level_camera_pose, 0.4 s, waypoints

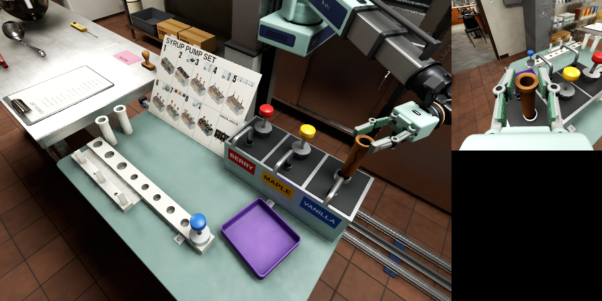R 313 362 363, -93 16 -33, -33 3 94, 37. Base. Camera 634, 1 75 66, 100 -2 0
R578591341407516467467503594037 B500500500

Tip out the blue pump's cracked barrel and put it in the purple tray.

R572587342415548477505549587027
